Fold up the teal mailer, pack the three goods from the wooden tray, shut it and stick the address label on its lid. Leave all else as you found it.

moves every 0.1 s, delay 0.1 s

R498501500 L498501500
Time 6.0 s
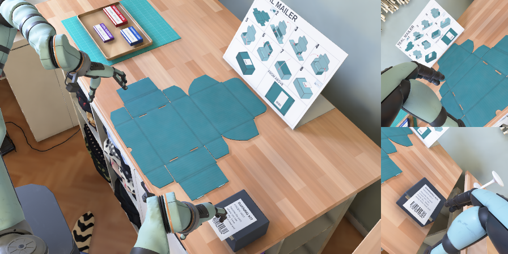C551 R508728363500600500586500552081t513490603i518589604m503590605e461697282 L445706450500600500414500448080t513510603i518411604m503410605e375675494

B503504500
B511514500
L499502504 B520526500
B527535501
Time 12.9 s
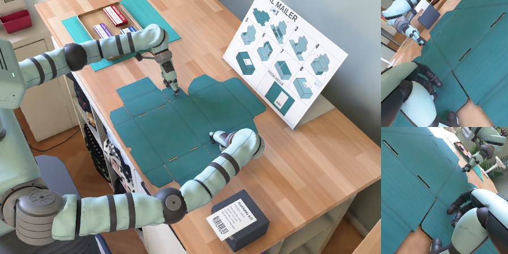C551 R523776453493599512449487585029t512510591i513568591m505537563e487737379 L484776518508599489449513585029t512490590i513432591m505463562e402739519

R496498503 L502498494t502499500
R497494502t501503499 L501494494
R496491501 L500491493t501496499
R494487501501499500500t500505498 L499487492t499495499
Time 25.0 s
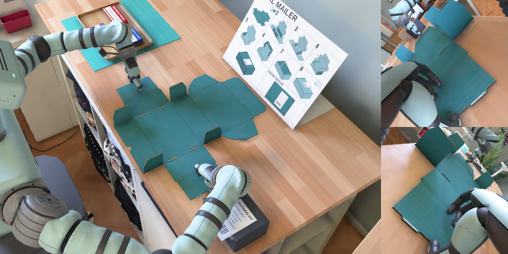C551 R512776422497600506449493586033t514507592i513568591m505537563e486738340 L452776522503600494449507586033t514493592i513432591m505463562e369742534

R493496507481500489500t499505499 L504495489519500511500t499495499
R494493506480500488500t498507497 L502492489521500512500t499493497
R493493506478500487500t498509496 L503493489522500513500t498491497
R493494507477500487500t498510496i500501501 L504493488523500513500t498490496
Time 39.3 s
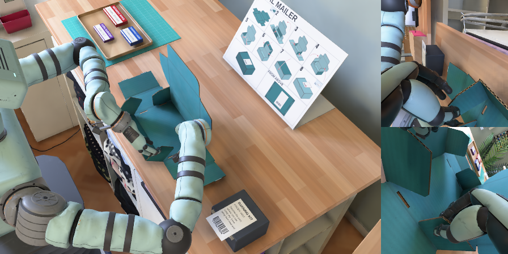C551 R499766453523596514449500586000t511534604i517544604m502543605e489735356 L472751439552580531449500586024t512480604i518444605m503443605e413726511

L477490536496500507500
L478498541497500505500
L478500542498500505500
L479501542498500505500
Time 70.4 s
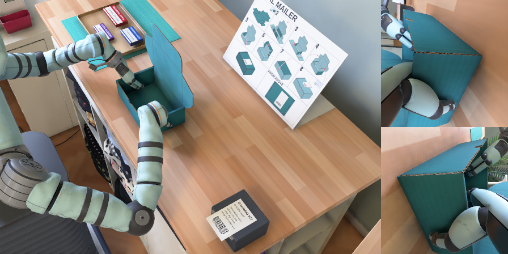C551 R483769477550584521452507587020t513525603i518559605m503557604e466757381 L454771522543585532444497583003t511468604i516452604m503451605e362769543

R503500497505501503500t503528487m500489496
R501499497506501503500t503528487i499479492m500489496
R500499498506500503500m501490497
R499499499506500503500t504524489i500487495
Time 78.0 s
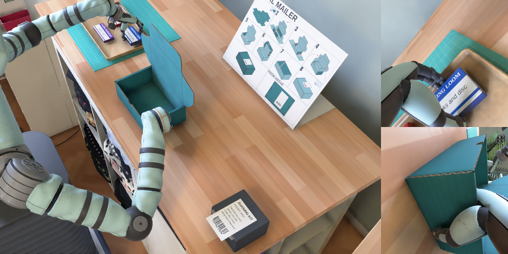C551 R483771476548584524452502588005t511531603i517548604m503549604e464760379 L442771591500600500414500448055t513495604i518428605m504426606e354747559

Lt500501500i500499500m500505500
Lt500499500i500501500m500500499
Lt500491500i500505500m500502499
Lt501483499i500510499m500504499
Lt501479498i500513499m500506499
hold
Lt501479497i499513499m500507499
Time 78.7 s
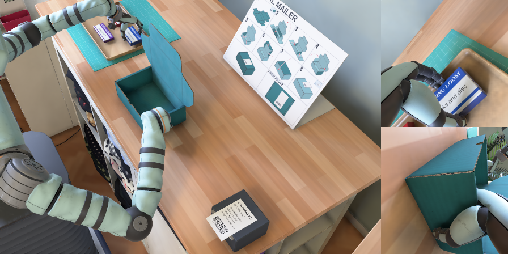C551 R483771476548584524452502588005t511531603i517548604m503549604e464760379 L442771591500600500414500448051t513492605i518429605m504429605e353747559

L499500499
hold
hold
Rm500494497 L500478499
L499458496
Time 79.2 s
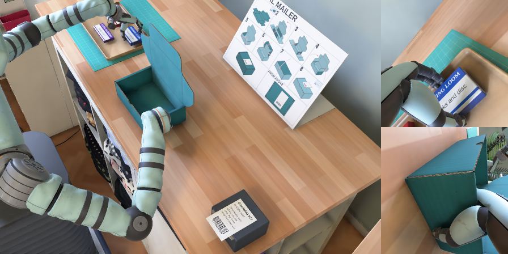C551 R483771476548584524452502588005t511531604i517548604m503549604e464760379 L442770591500600500414500448050t513492605i517429605m503428605e354745559

L496456483
L493464470500499500500
L490476460
L489486453
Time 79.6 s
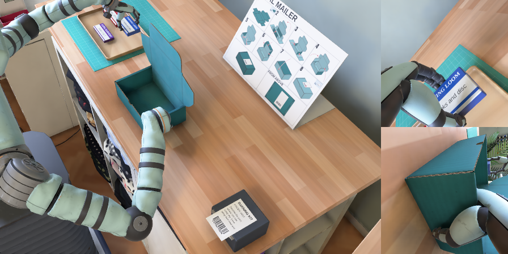C551 R483771476548584524452502588005t511531604i517548604m503549604e464760379 L441754585500600500415500448050t513492605i517429605m503428605e352739561

L489491451499499500500
L489492450e499491502
L492493449
L498494449
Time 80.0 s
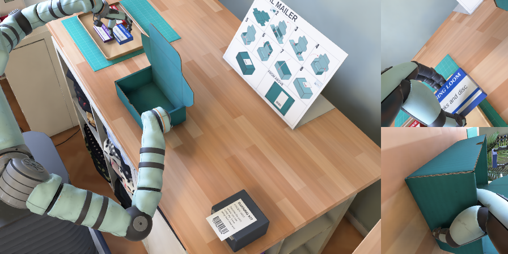C551 R483771476548584524452502588005t511531604i517548604m503549604e464760379 L436748561501600501415501447050t513492605i517429605m503428605e349736563

L508496450
L517498452
L523500454e542491490
L525500455e544492486
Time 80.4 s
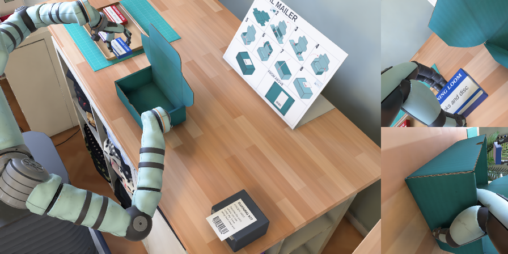C551 R483771476548584524452502588005t511531604i517548604m503549604e464760379 L440746540500600500415500447050t513492605i517429605m503428605e362732560

L526500455e544491483
L526500456e543490480
L526500456e542490477
L526501456e540489474
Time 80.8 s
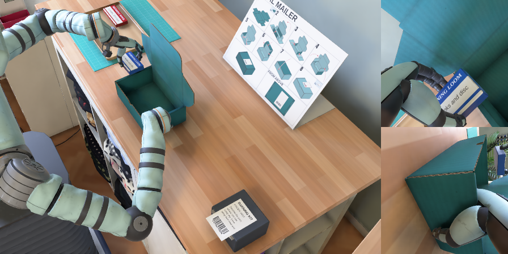C551 R484771476548584524452502588005t511531604i517548604m503549604e464760379 L452746521500600500415500447050t513492605i517429605m503428605e381729552

L526503457e537491472
L524507459e533496471
L519522467
L513536478
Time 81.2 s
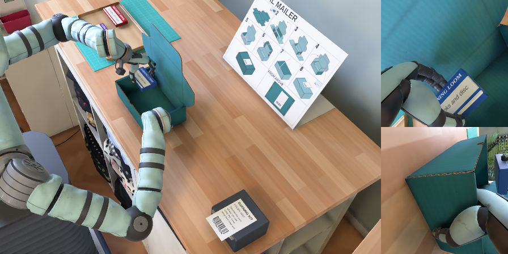C551 R484771476548584524452502588005t511531604i517548604m503549604e464760379 L463747505499600500415500447050t513492605i517429605m503428605e392728542

L506546489
L500548497
L498537501t500481498i500514499
L499522501
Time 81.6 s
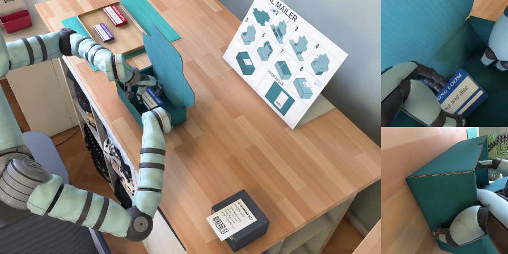C551 R484771475548584524452502588005t511531604i517548604m503549604e464760379 L467765498500600500415500447050t513492605i517429605m503428605e394739537

L499512500
L499508500
R499501499501500499500
hold
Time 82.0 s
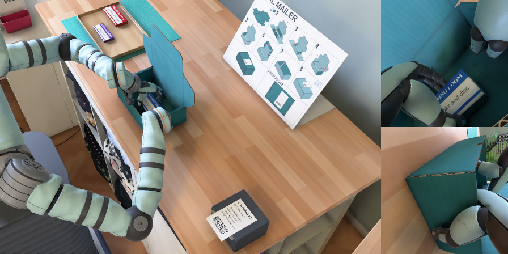C551 R484771476548585524452502588005t512531604i517548604m503549604e464760379 L467771498500600500415500447051t512493605i517429605m503429605e393743537

Rt500514494
hold
L499506500t501484498i500510499m500505500
Rt501516494i500492497 Lt500495500i500503500m500502500
Lt500501500i500499500m500499500
Lt500501500i500499500m500499500
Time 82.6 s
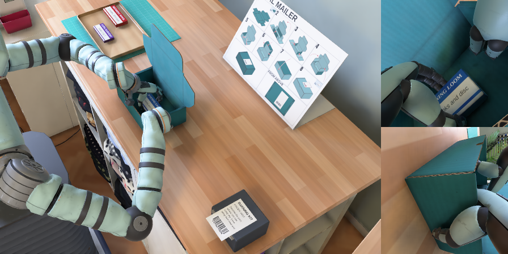C551 R484771475547585524452502588005t511531604i518547604m503548604e464760379 L467771498500600500415500447052t512494604i517429605m503429605e393743537

Lt500501500i500498500m500498500
Lt500502500i500498500m500497500
Lt500505500i500494500m500494500
R500501500 Lt500505500
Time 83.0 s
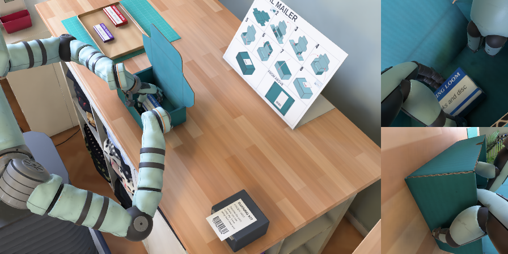C551 R484771475548585524452502588005t511531604i518547604m503548604e464760379 L467772498500600500415500447057t512496604i517426605m503426605e393743537

hold
Lt501502500
L499499500
L499491501
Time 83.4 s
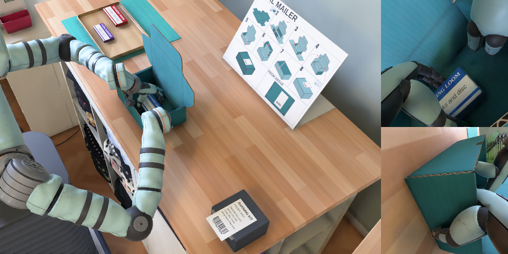C551 R484771475548584524452502588005t511531604i518547604m503548604e464760379 L467772498500600500415500447066t512500604i517422605m503422605e393743537

L499480500
L499462500
L497447503i500499500m500499500
L487452517
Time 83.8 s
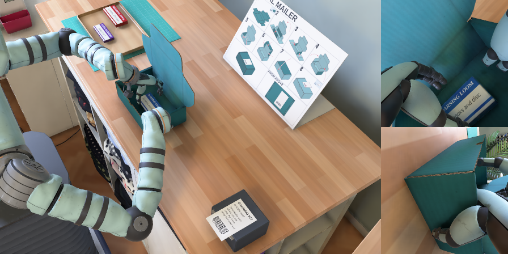C551 R484771475548584524452502588005t511531604i518547604m503548604e464760379 L466756499500600500415500447067t513501604i517421605m503421605e395733538

L478465533t500501500i500498500m500498500e481477524
L471482546e469491530
L467495552t500502500i500498500m500498500e460500532
L465501554e454503530
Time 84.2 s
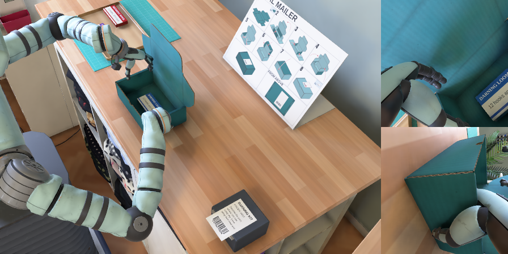C551 R484771475548584524452502588005t511531604i518547604m503548604e464760379 L457746514501600500415500447069t513502604i518420605m503420605e386729547

L465502554t500502500i500498500m500498500e452504526
L466503555i500499500e451504522
L467504555e452503517
L470504556e455503512
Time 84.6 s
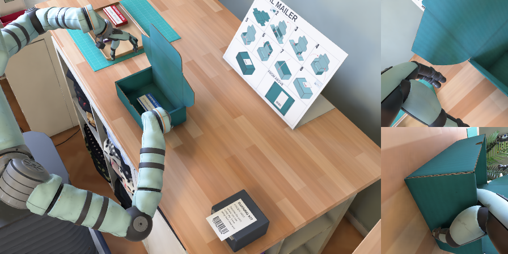C551 R484771476548584524452502588005t511531604i518547604m503548604e464760379 L442746538501600499415500447073t513504604i518418605m503418605e364732559

L473505558e460503508
L476506558e466503505
L479506559501501501500e473503502
L479506559e479503500
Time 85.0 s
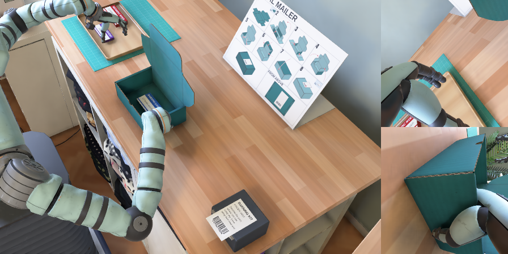C551 R484771476548584524452502588005t511531604i518547604m503548604e464760379 L430747564500600499415500447074t513504604i518418605m503417605e345736563

L479506558501501500500
L479506558
L479507558
L479507558501501500500
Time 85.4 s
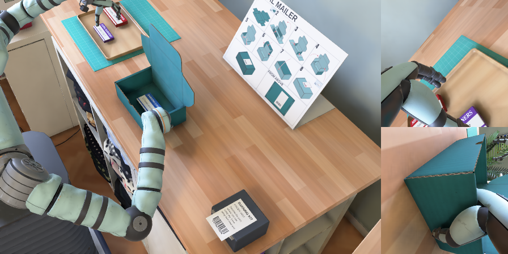C551 R484771476548584524452502588005t511531604i518547604m503548604e464760379 L421750590500600499414500449074t513504604i518418605m503417605e336738563

L480506558
L480506558501501500500
L481506553
L489504531
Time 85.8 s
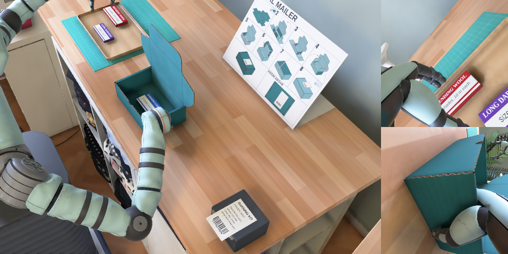C551 R484771476548584524452502588005t511531604i518547604m503548604e464760379 L412752617501600499413500451074t513504604i518418605m503417605e337737563

L497501509
L500500499
hold
hold
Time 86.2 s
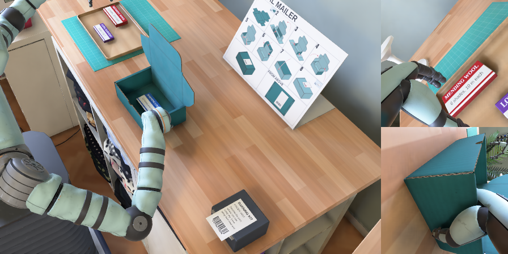C551 R484771476548584524452502588005t511531604i518547604m503548604e464760379 L410753622500600500413500451074t513504604i518418605m503417605e340735563

hold
hold
L500500497
hold
hold
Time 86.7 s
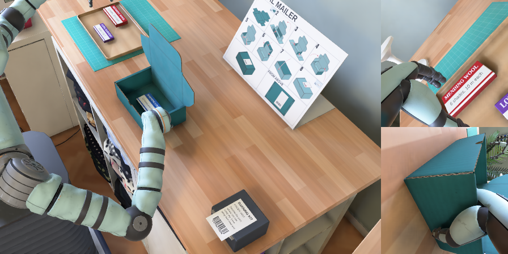C551 R484771476548584524452502588005t511531604i518547604m503548604e464760379 L410753622500600500413500450074t513504604i518418605m503417605e340735563

hold
L512507501500499500500
L525514504
L528519504500498500500
L524523503
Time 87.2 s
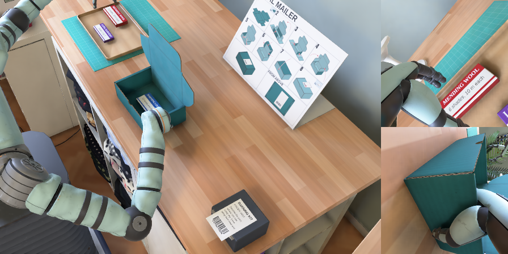C551 R483771476548584524452502588005t511531604i518547604m503548604e464760379 L415756623500600499414500450074t513504604i518418605m503417605e346736563

L514527502501499500500
L505530500t500497500i500503500m500504500
L501523499t500495500i500505500m500506500
L500513498t500495500i500505500
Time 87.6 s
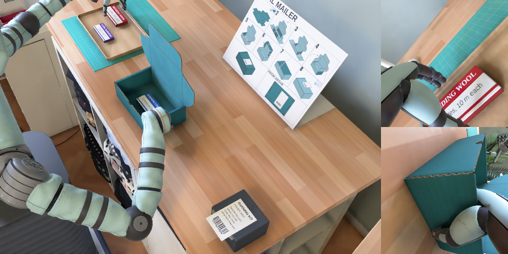C551 R484771476548584524452502588005t511531604i518547604m503548604e464760379 L422769625500600499415499448070t513502605i518420605m503420605e353740561

L500506498t500495500i500505500m500505500
L499503498t500495500i500505500m500505500
Lt500495500i500505500m500505500
L500501499t500495500i500505500m500505500
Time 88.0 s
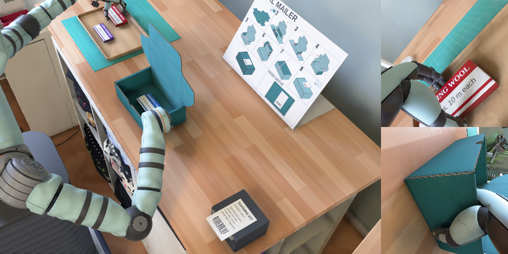C551 R484771476548584524452502588005t511531604i518547604m503548604e464760379 L422771625500600500415500448057t513496605i517426605m503426605e353741561

Lt500495500i500505500m500505500
Lt500501500i500505500m500505500
L499500498t500496500i500502500m500501500
Lt500487500i500506500m500502500
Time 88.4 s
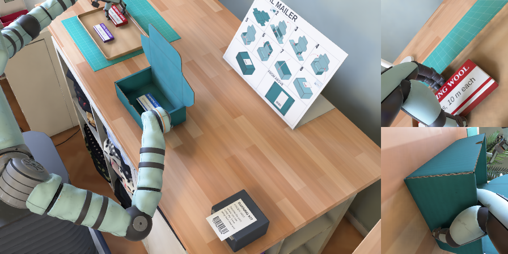C551 R484771476548584524452502588005t511531604i518547604m503548604e464760379 L422771625500600500415500448052t513495604i517430605m503430605e353741561

Lt501478498i500510499m500504499
Li500511499m500505499
L500497498t501480497i500513498m500507499
L500478498m500508499
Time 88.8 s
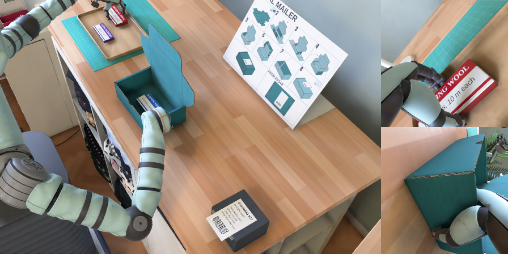C551 R484771476548584524452502588005t511531604i518547604m503548604e464760379 L422771625500600500415500448049t513492605i518430605m503430605e353741561

L500458495
L502457480
L503467465
L504480455500499500500
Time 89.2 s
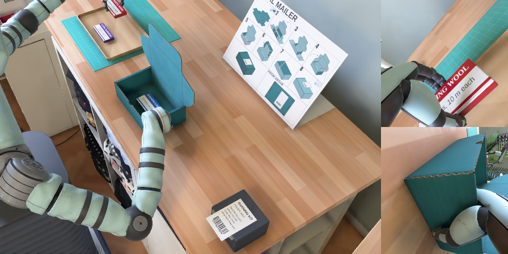C551 R484771476548584524452502588005t511531604i518547604m503548604e464760379 L423757621500600500415500448049t513492604i518431605m503430605e351736562

L506490448
L506495446
L506496446e495500501
L507496446e499499501
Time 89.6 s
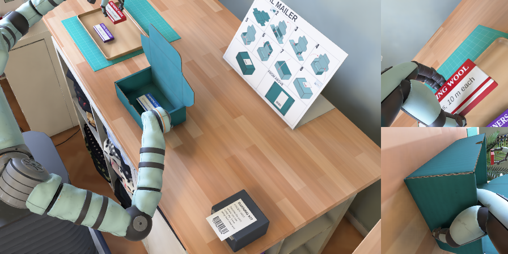C551 R484771476548584524452502588005t511531604i518547604m503548604e464760379 L425751600500600501415501447049t513492604i518431605m503430605e342738563

L507496446499499500500e503496501
L506496446
L506495446
L507495446498500500500
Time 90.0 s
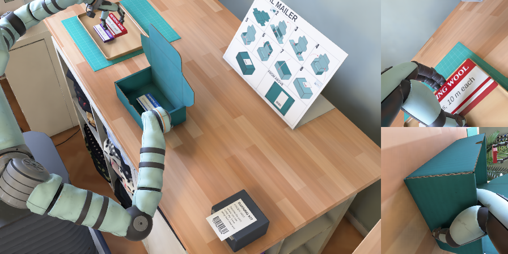C551 R484771476548584524452502588005t511531604i518547604m503548604e464760379 L429748574500600501416501446049t513492604i518431605m503430605e342738563

L508496447
L511497448e528490498
L515498448499500501500
L521499450
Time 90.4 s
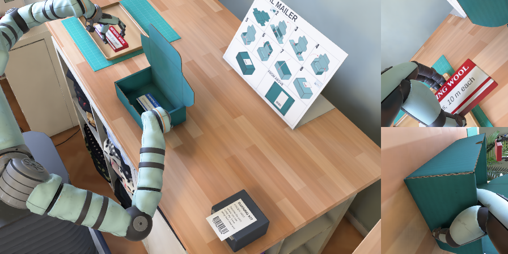C551 R484771476548584524452502588005t511531604i518547604m503548604e464760379 L433746554500600500416501446049t513492604i518431605m503430605e348735563

L525500452500500500500
L527500454e546491486
L528500455e547492482
L528500455e545490480
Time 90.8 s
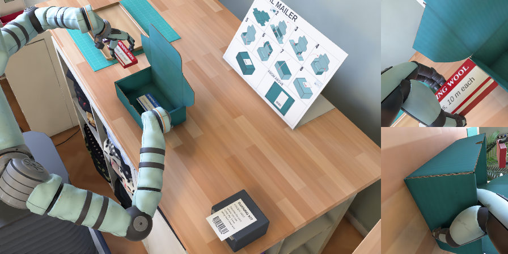C551 R484771476548584524452502588005t511531604i518547604m503548604e464760379 L445746531499600500416500445049t513492604i518431605m503430605e371731557

L528501455e543489477
L528500455e541489473
L527501455e539491470
L525509457
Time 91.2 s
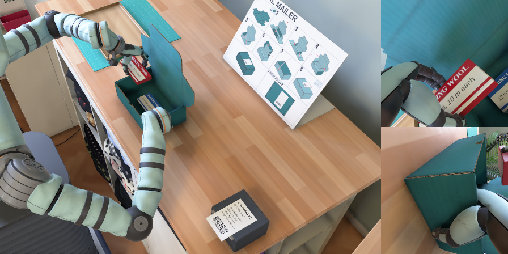C551 R484771476548584524452502588005t511531604i518547604m503548604e464760379 L456746514499600500416500445049t513492604i518431605m503430605e385728549

L523520463
L514535477499500499500
L504546491
L499537499
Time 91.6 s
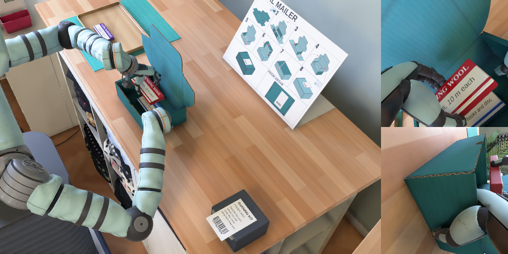C551 R484771475548584524452502588005t511531604i518547604m503548604e464760379 L466754498499600500417499445049t513492604i518431605m503430605e396732537

L499522501
L499512500
L499507500
L499504500
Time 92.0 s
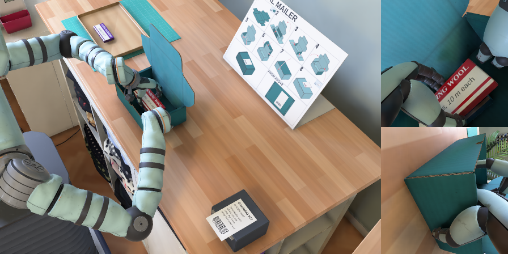C551 R484771475548584524452502588005t511531604i518547604m503548604e464760379 L467766498500600500416500445049t513492604i518431605m503430605e395739537

hold
Lt502480498i499512499
hold
hold
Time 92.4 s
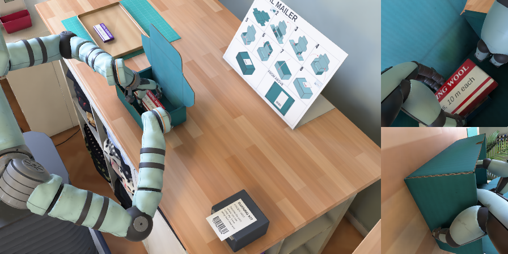C551 R484771475548584524452502588005t511531604i518547604m503548604e464760379 L467766498500600500416500445049t513492605i517431605m503430605e394740537

hold
L498501501
L498501502
hold
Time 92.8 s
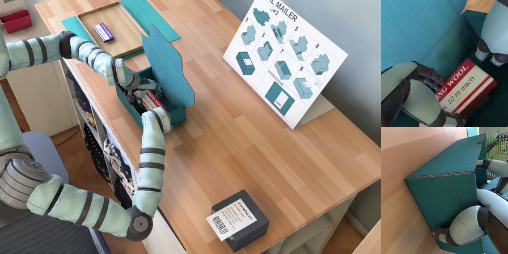C551 R484771475548584524452502588005t511531604i518547604m503548604e464760379 L466766498500600500416500445049t514492605i517430605m503430605e394740537

hold
Lt500484498i500510499m500506499
Lt500494500i500504500m500502500
Lt500501500i500499500m500499500
Lt500501500
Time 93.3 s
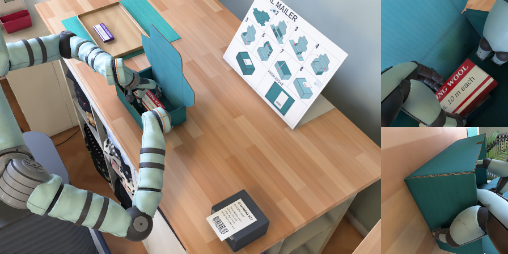C551 R484771475548584524452502588005t511531604i518547604m503548604e464760379 L466767498500600500416500445050t514493605i517430605m503430605e394740537

Lt500501500i500498500m500498500
Ri499491497m501494498 Lt500501500i500498500m500498500
Lt500504500i500495500m500495500
Lt500507500i500493500m500493500
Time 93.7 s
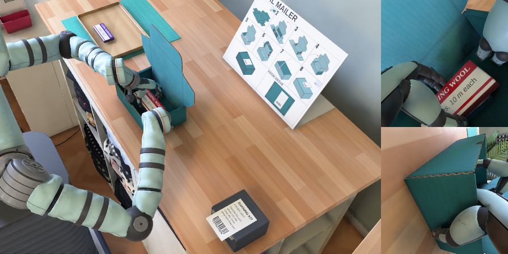C551 R484771475548584524452502588005t511531604i518547604m503548604e464760379 L466767498500600500416500445057t514496605i517426605m503427605e394740537

Lt499505500
hold
L499500500
L499492500
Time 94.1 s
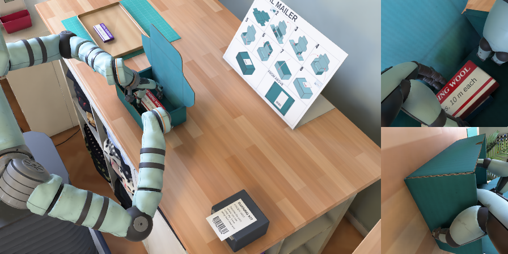C551 R484771475548584524452502588004t511531604i518547604m504548605e464760379 L466766498500600500416500445067t513501605i517421605m503421605e394740537

L499481501e504487500
L497464504
L493451509t500501500i500499500m500499500
L482461525
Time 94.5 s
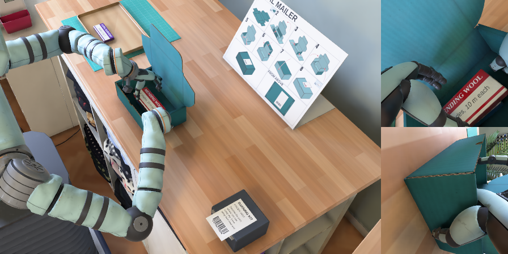C551 R484771475548584524452502588004t511530604i518547604m504548605e464760379 L466754499500600500416500445067t513501605i517421605m503421605e395735538

L471480543t500501500i500498500m500498500
L466493552e460500534
L464500555t500501500m500498500e455506531
L464502555t500501500i500499500e452505528
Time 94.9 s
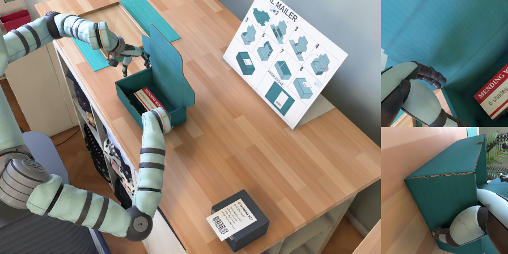C551 R484771475548584524452502588004t511530604i518547604m504548605e464760379 L453746518501600499416500445070t513502605i517419605m503419605e383729550

L464502554t500502500e451504524
L464503553t500501500e450503519
L464504554e449503515
L464506554e449503510
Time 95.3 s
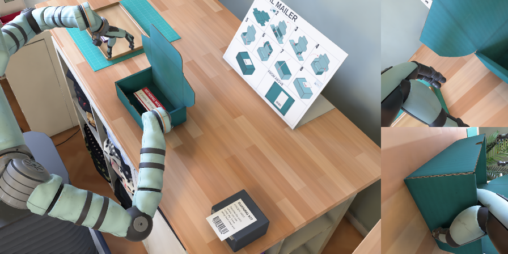C551 R484771476548584524452502588004t511530604i518547604m504548605e464760379 L438746541501600499416500445073t513504605i517418605m503418605e360733561

L463508552501501501500e451503506
L463508551e452502503
L463508551500501500500e457503499
L464508551
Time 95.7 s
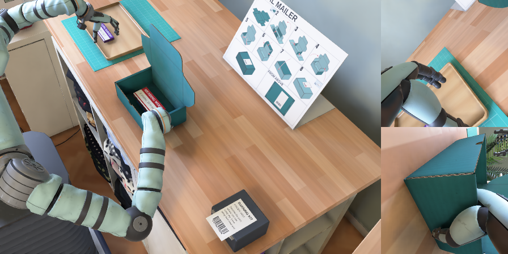C551 R484771476548584524452502588004t511530604i518547604m504548605e464760379 L422749565500600499415500447073t513504605i517418605m503418605e337736563

L464508551501501501500
L463508550e476501496
L465508548e483504496
L478506530
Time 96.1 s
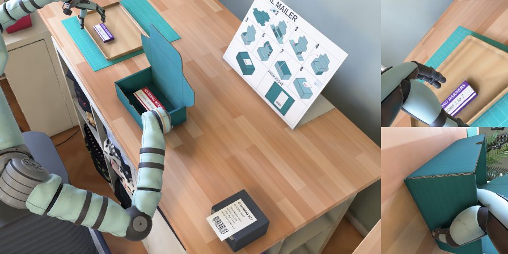C551 R484771476548584524452502588004t511530604i518547604m504548605e464760379 L405752588500600499415500448073t513504605i517418605m503418605e320739561

L492503509
hold
hold
L500501498500501500500
